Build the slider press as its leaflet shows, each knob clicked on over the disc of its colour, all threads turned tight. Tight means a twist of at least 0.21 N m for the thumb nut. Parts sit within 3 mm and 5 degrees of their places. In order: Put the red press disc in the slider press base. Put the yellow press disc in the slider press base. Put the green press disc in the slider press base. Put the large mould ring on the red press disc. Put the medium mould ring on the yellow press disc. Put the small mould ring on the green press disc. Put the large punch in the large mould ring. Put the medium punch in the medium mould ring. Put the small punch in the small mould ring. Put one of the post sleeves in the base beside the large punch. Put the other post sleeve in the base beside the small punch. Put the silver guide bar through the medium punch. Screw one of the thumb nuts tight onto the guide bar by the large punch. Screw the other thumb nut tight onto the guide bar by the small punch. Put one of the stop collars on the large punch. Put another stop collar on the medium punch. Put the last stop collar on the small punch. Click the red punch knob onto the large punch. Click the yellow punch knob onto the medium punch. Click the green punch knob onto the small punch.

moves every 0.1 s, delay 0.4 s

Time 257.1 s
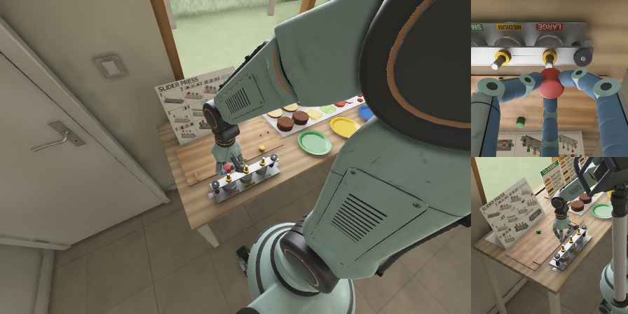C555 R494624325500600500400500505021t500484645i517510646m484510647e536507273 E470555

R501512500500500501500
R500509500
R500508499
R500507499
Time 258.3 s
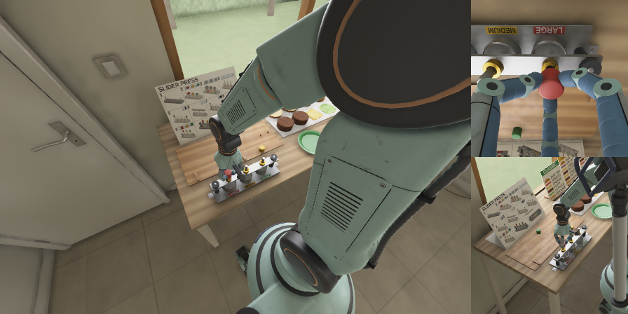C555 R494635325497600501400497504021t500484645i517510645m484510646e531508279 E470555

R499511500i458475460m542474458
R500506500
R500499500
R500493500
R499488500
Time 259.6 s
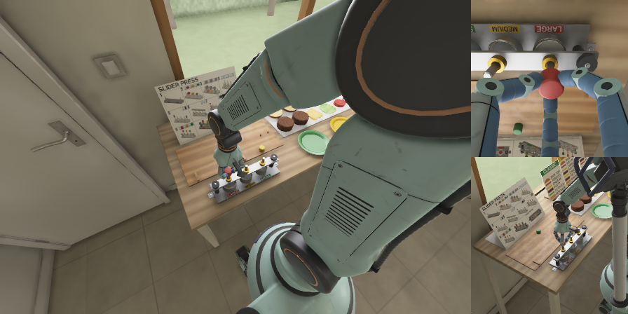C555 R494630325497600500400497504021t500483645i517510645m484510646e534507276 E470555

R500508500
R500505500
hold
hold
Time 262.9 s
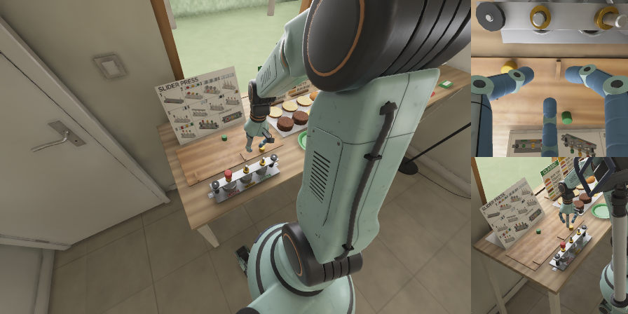C555 R523632361499600499400499504042t500471646i525514646m475515646e534514296 E470555

R505523507
R501514501
R500506499
hold
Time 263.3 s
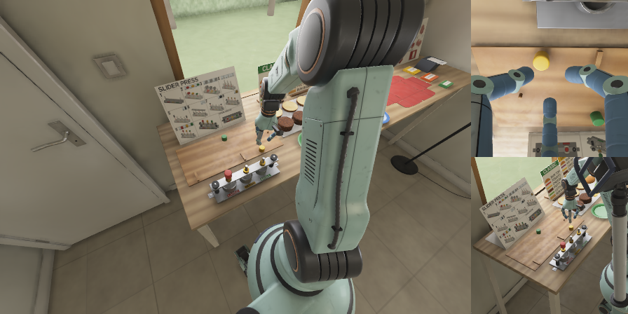C555 R534641375499600499400499504042t500471646i525514646m475515646e537521310 E470555

hold
R499505500
R499512500
R500520500
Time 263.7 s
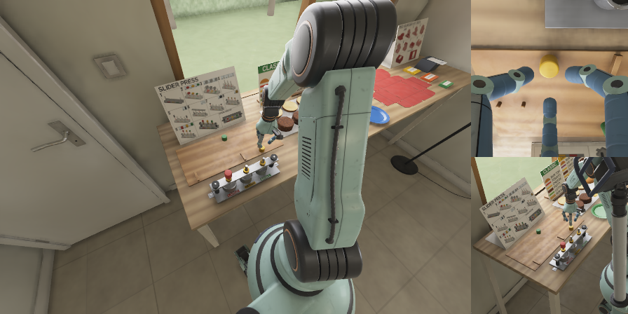C555 R536647377500600500400500504042t500471646i525514646m475515646e537524315 E470555

R500524500
R500520500
R500513499
R500507499
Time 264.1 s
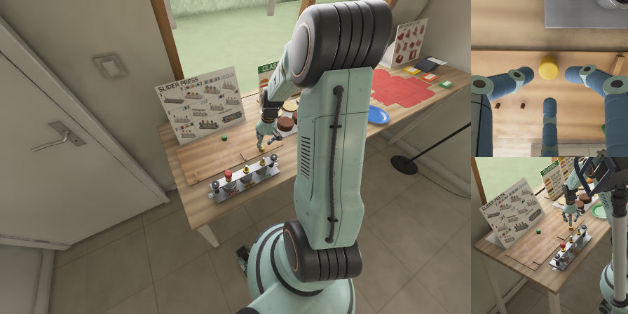C555 R535650377500600500400500504042t500471646i525514646m475515646e537526316 E470555

hold
hold
Rt500504500i497499500m504497500
hold
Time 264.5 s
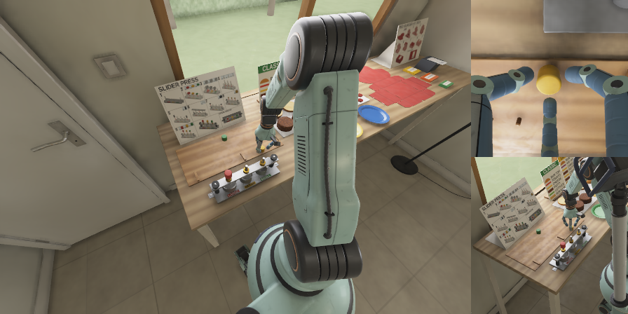C555 R535658377500600500400500504042t500471646i525514646m475515646e537530321 E470555

Rt500504500m504497500
Rt500504500i497498500m504497500
Rt500504500m504498500
Rt500504500i497498500m504498500
Rt500504500i497498500m504498500
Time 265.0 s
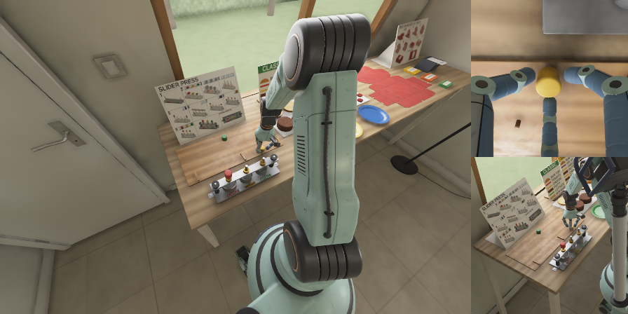C555 R535659377500600500400500504036t500474646i523514646m478513646e537530321 E470555

Rt500499500i497498501m500499500
Rt500499500i497498501
Rt500515493i483490491m519489489
Rt500529484i468482476m535480474
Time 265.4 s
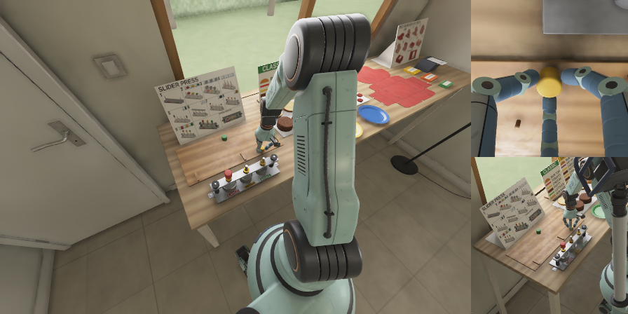C555 R535659377500600500400500504029t500478646i521512646m481511647e537530321 E470555

Rt500529483i468482474m535481473
R500499500m533481474
R500493500t500527484
R499485498
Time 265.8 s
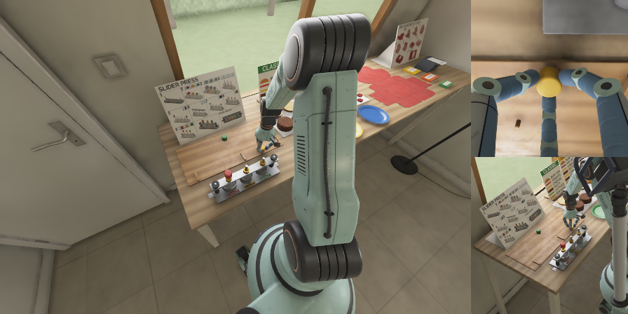C555 R535659377500600500400500504024t500479646i518510647m483509646e537530321 E470555

R495476490
R490470481
R484470472
R480473466t500529483i467481473m535480471
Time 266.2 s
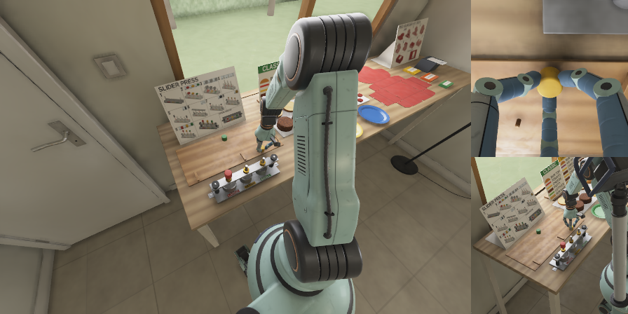C555 R535658377500600500400500504021t500481645i517510646m484509646e537529320 E470555

R478474462t500532479i464479468m538478466
R478475460t500535476i461477462m541477460
R478475460t500536474i459476459m542476457
R478475461
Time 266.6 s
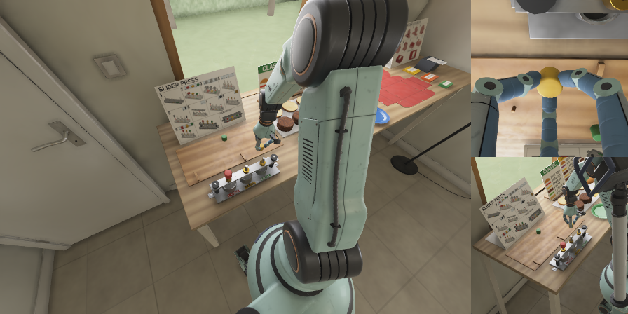C555 R532647371500600500400500504021t500481645i517510646m484509646e535521309 E470555

R479477462
R481480466
R486485475499501500500
R491490484
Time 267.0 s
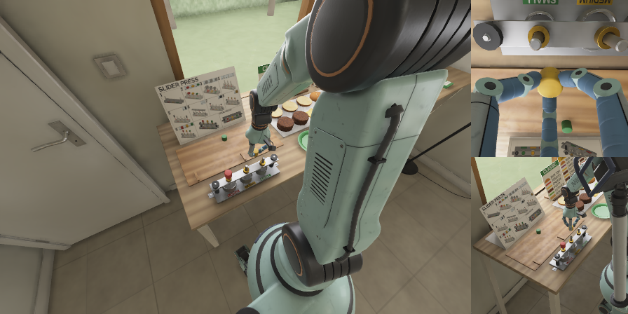C555 R521635351500600501400500504021t500482645i517510645m485509646e534511291 E470555

R495495493t500533477i461477463m541477461
Rt500529482i466479471m536480469
Rt500526485i469481476m533481474
hold
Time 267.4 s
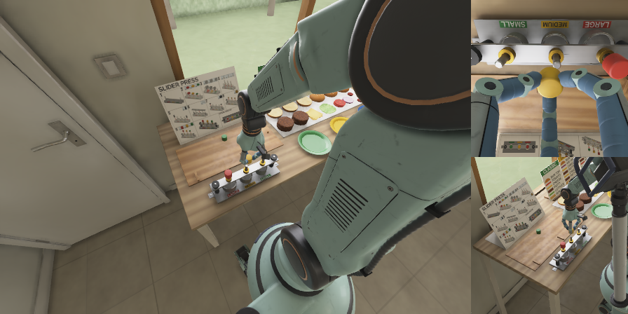C555 R513626337500600501400500504021t500482645i517510645m485509646e537507275 E470555

R500501500
R500505500
R501510501
R501514501
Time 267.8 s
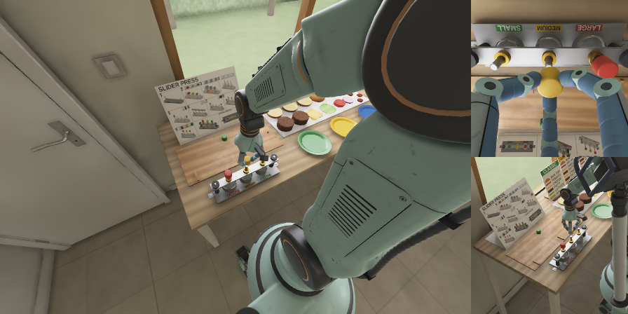C555 R512625335500600500400500504021t500482645i517510646m485509646e538507273 E470555

R500514501
R500511501
R500508500
R500508499
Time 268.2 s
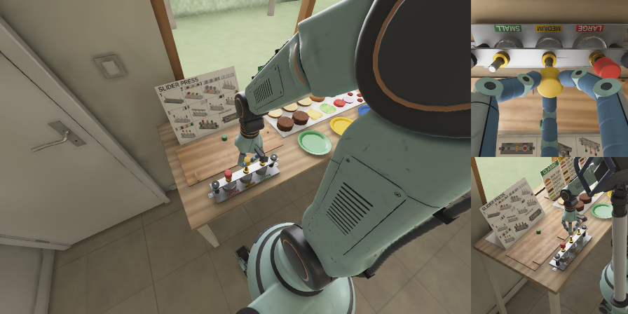C555 R512627335500600500400500504021t500482645i517510646m484509646e537507275 E470555

R500508500
R500508500
R500508500
R500509500t500528483i467481473m535481471
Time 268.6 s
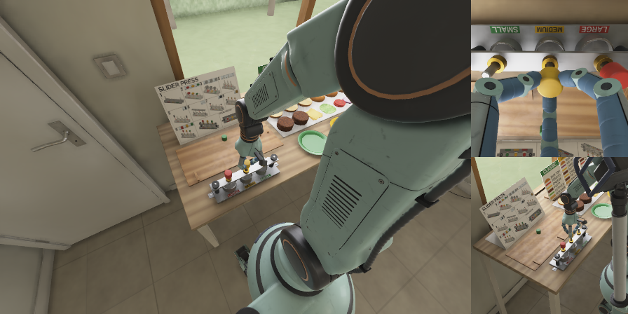C555 R512632335500600500400500505021t500482645i517510646m484509646e535508279 E470555

R500512500t500532479i463479468m538478466
R500515499t500535476i460477463m540476461
R500516499t500536474i459476461m541475458
R499516499t500535475m541475459
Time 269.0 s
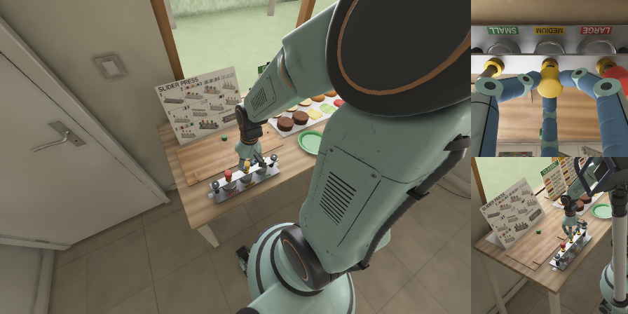C555 R512634335500600500400500504021t500482645i517510646m485509646e534508281 E470555

hold
hold
R500511500
R500506500
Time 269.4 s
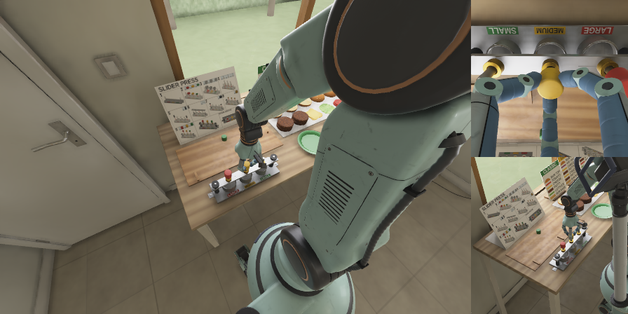C555 R512635336500600500400500505020t500482644i517510644m485509644e534509282 E470555

R499499500
R499493500
R500489500t500534477i461478464m540477462
R501488499t500529482i466480472m535479470
R500493500t500526485i469482477m532481475
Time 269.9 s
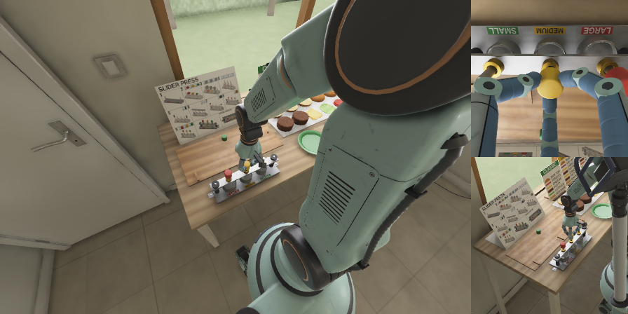C555 R512635335500600500400500505020t500482644i517510644m485509645e534509281 E470555

R500497500
Rt500530481i465480471m536479469
Rt500533478i462478466m539477464
R500501500t500536474i459477461m541476458
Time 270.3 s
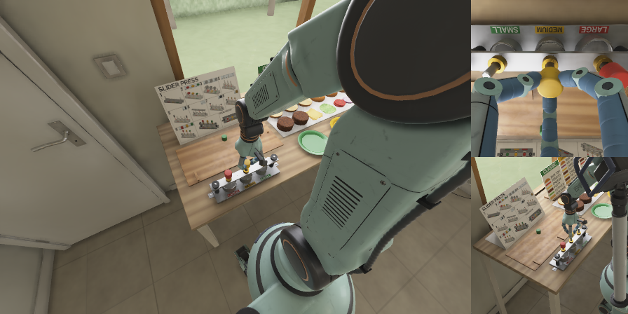C555 R512631335500600500400500504021t500482645i517510645m485509645e536508278 E470555

R500505500
R500509500
R500510500
R500508500
R500505499
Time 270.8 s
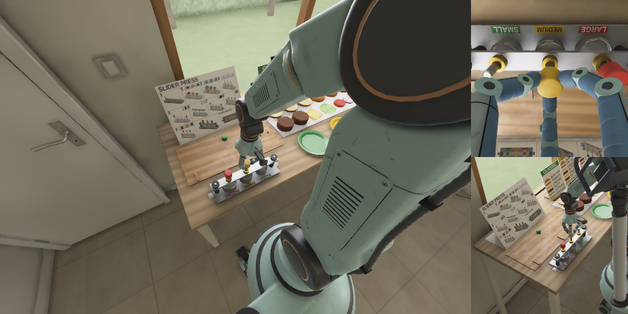C555 R512631335500600500400500504021t500482645i517510645m485509645e536508278 E470555

hold
hold
hold
Rt500520489i475486484m525485483
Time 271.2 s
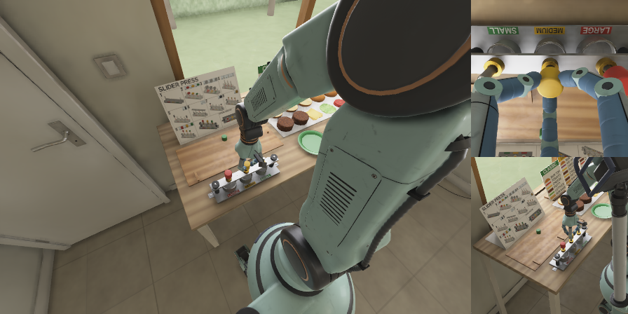C555 R512635335500600500400500504021t500482645i517510645m485509645e534508281 E470555

Rt500501500i499500500m501500500
Rt500498500i501501500m499501500
Rt500496500i503502500m497502500
Rt500494500i505503500m493504500
Rt500492501i506504501m491504501
Rt500495501i504502501m494503501
hold
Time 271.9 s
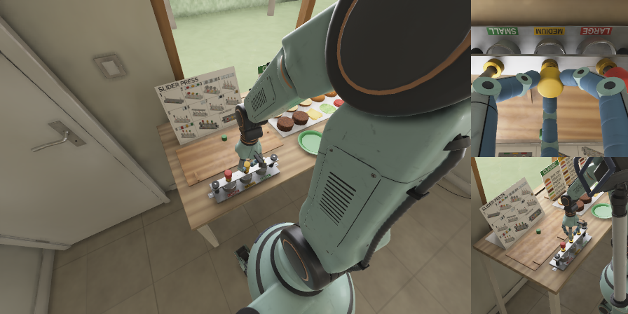C555 R512635335500600500400500504026t500479645i519511645m483510646e534508281 E470555

Rt500499501
hold
hold
hold
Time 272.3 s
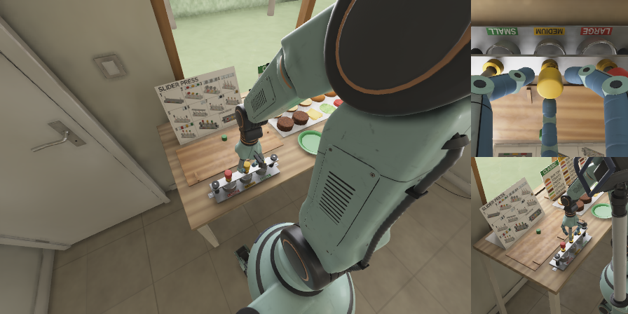C555 R512635335500600500400500505041t500471647i525514646m475514646e534509281 E470555

R500496501
R500489501
R498482504
R495477511
R489483524
R483497538
R479507547
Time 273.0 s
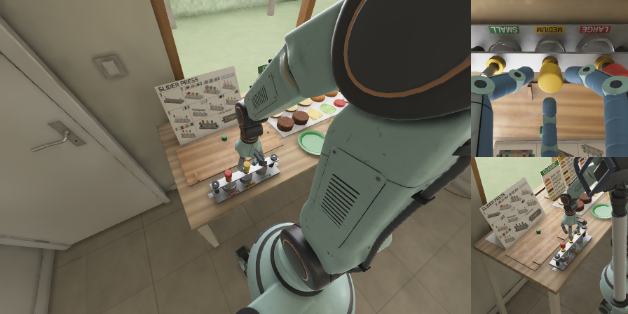C555 R512632335500600500400500505041t500471647i525514646m475514646e535508279 E470555

R478510549
R479510547
R479510547
R479510547
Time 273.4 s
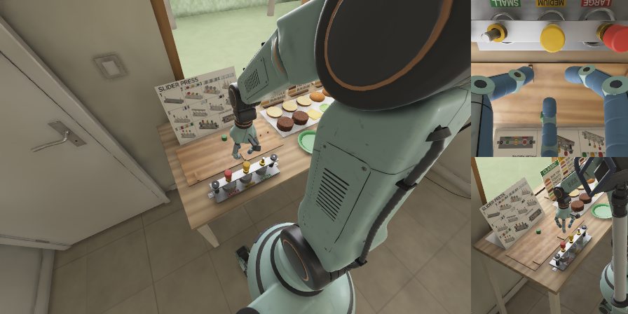C555 R507627348500600499400500504041t500471647i525514646m475514646e533509284 E470555

R479510548
R479512548
R480514546
R483519538
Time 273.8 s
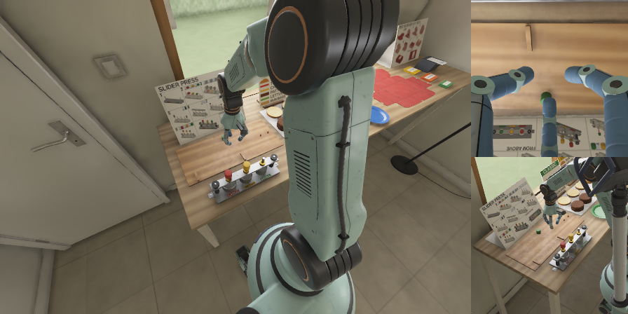C555 R497631369500600499400500504041t500471647i525514646m475514646e525518302 E470555

R487526529
R492527517
R496523508
R499514502
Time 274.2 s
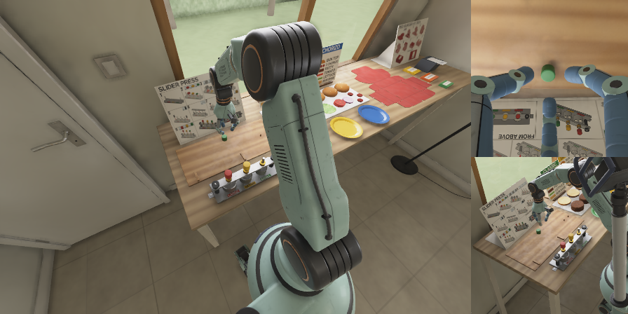C555 R488636389500600499400500504041t500471647i525514646m475514646e519532318 E470555

hold
hold
R500500500
hold
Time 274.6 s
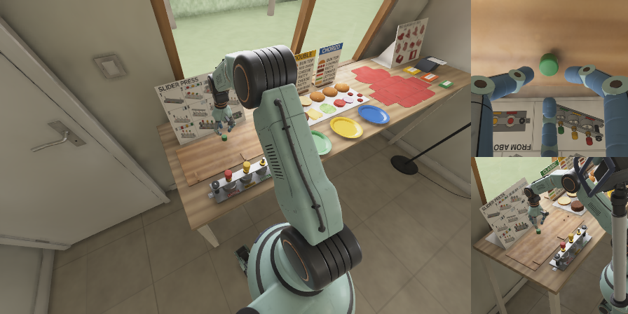C555 R485647396500600499400500504041t500471647i525514646m475514646e515542326 E470555

R500503500
R500508500
R500516500
R500523500
R500522500
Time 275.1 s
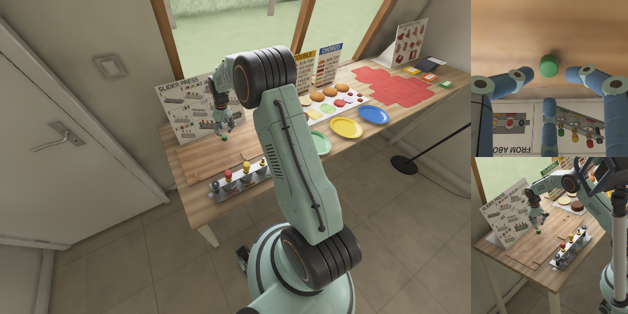C555 R485647396500600500400500504041t500471647i525514646m475514646e515543327 E470555

R501517500
R500509500
R500504499
hold
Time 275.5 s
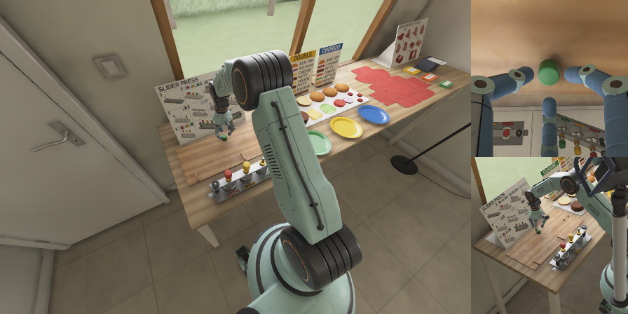C555 R485654396500600500400500504041t500471647i525514646m475514646e514546329 E470555

hold
hold
Rt500505500i496498500m504498500
hold
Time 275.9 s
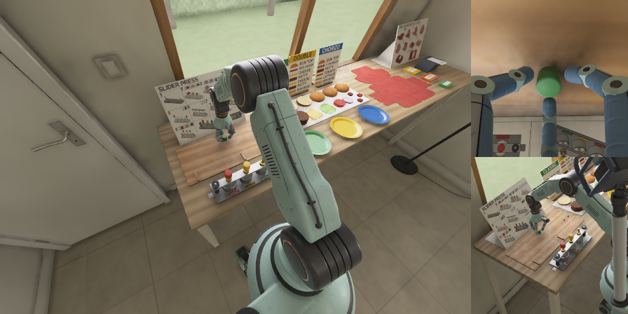C555 R485659396500600500400500504041t500471647i525514646m475514646e513548330 E470555

Rt500506500m504498500
Rt500506500i496498500m504498500
Rt500505500i496498500m504498500
Rt500506500m504497500
Rt500501500i496498500m502499500
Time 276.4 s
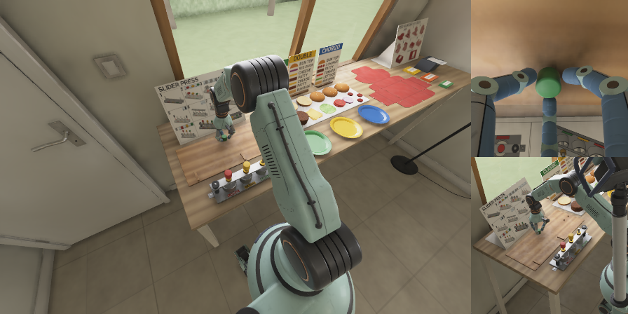C555 R485659396500600500400500504034t500476647i522512646m478513646e513548330 E470555

Rt500508496i490494495m510494495
Rt500523486i472484481m528483480
Rt500535475i460477463m541476462
R501496500t500537472i458476458m543475457
R502489499t500536474m542476459
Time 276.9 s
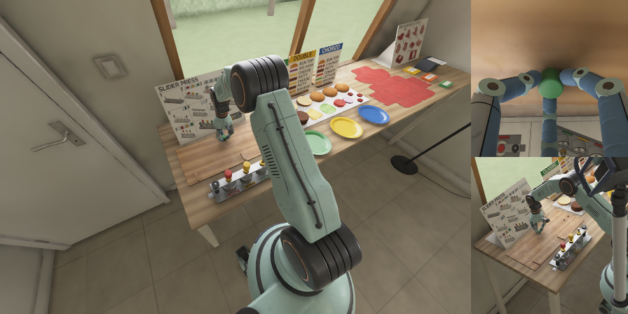C555 R485659396500600500400500504026t500481647i519511647m481511647e513548330 E470555

R508482491t500535474i459475459
R519477479
R528475469m542475459
R532477464
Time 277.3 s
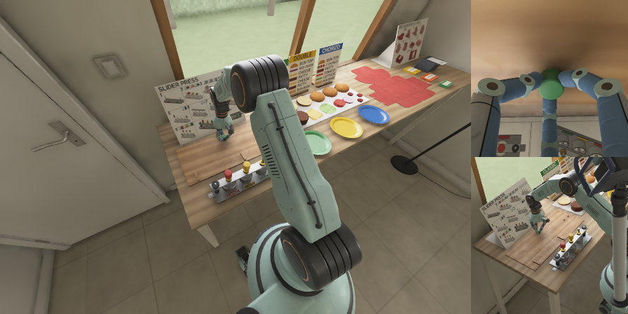C555 R485658396500600500400500504021t500484645i517510645m483510645e513547330 E470555

R533478462
R533478462
R534478462
R534478462
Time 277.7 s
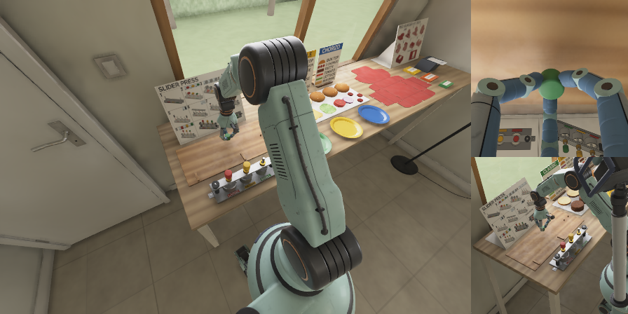C555 R493649388500600500400500504021t500484645i517510645m483510645e518536322 E470555

R534478462
R534478462
R534478463
R531480465
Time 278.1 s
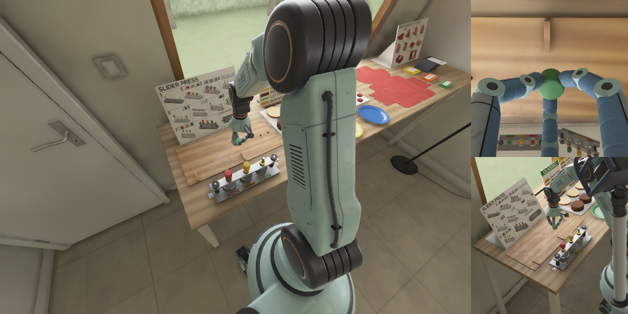C555 R508640371500600501400500504021t500484645i517510645m484510645e527521308 E470555

R526483471
R518488480
R510494489
R504498496
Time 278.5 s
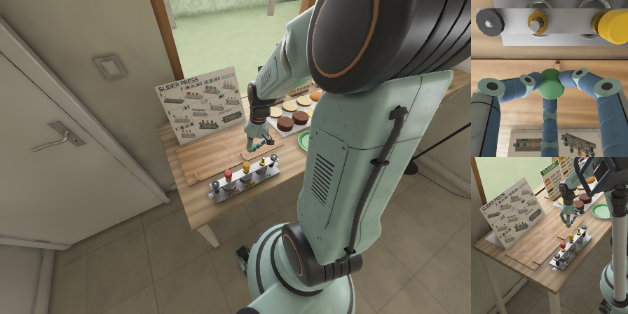C555 R522630354500600501400500504021t500484645i517510645m484510645e535511290 E470555

hold
hold
hold
R500505500500499501500
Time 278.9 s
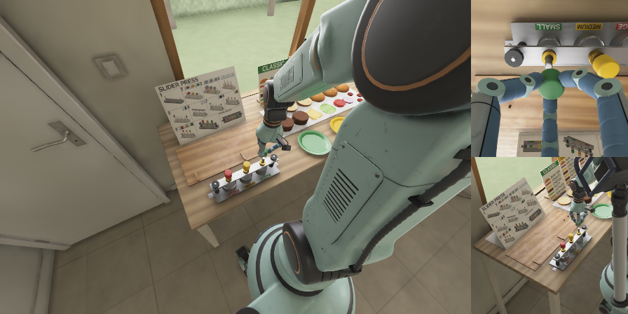C555 R531625345500600500400500504021t500484645i517510645m484510645e538507278 E470555

R501511500
R502514501501500501500t500534475i458475458m542476459
R502514500501500502500
R501511500
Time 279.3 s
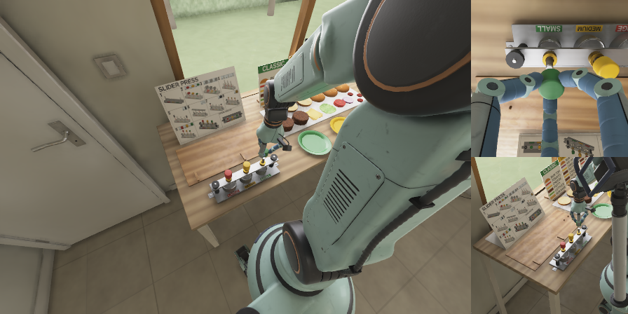C555 R531625345500600500400500504021t500484645i517510645m484510645e539507278 E470555

R500508500
R500507500
R500508500
R500508500
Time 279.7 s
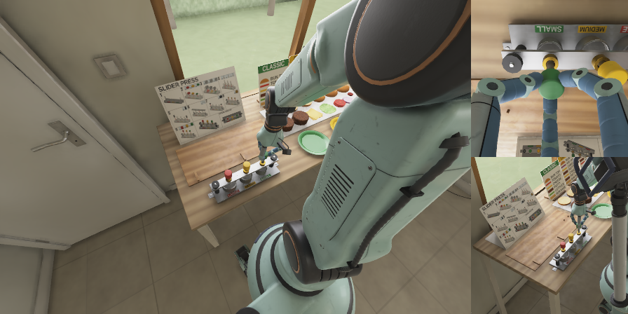C555 R532630345498600501400498504021t500484645i517510645m484511645e538508281 E470555

R500508500
R500509500
R500512499
R500514500t500535474i458475460m541475459
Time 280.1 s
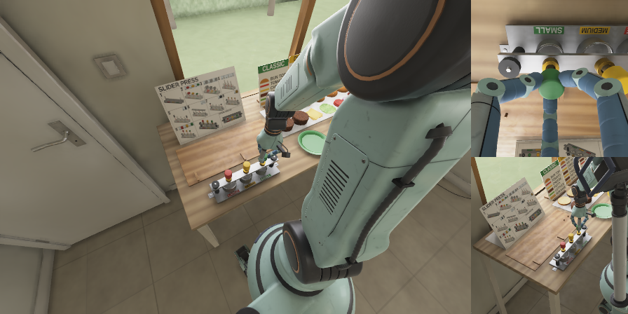C555 R532634345498600501400497504021t500484645i517510645m484511645e538509284 E470555

R500516500
hold
hold
R499511500
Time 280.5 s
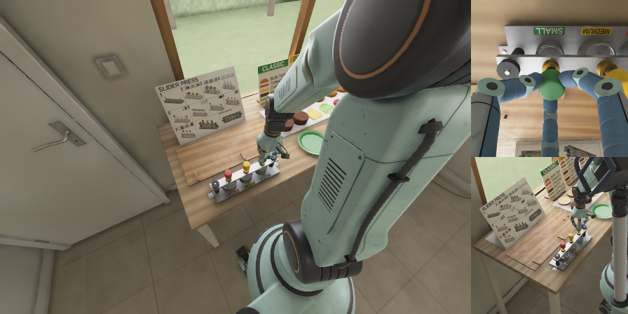C555 R532635345497600501400497504021t500484644i517511645m484511645e538509286 E470555

R499506500
R500500500
R500493500
R500489500
R500488499
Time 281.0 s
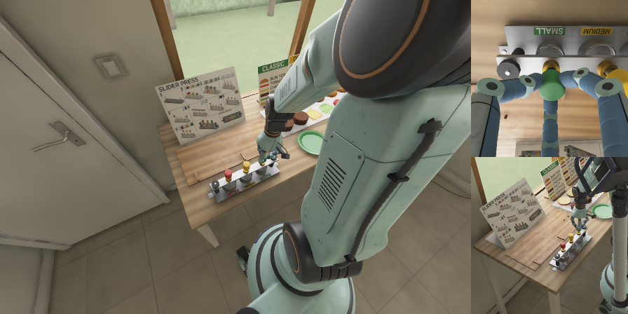C555 R532635345497600501400497504021t500485644i517511645m484511645e538509286 E470555

R500493500
hold
hold
hold
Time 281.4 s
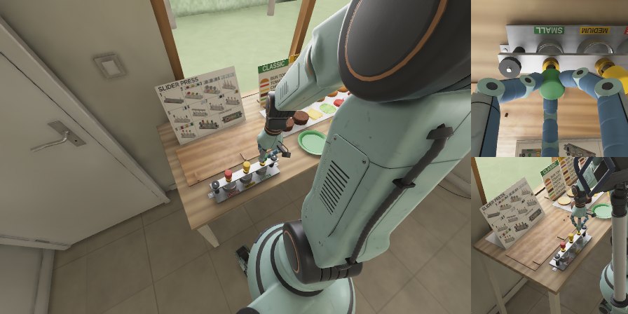C555 R532633345498600501400497504021t500484644i517510645m484511645e538509283 E470555

hold
hold
hold
R500505500
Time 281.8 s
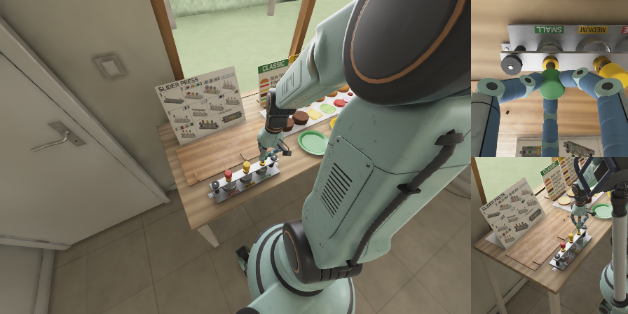C555 R532631345498600501400498504021t500484644i517510645m484511645e538508282 E470555

R500509500
R500510500
R500508500
R500505499
hold
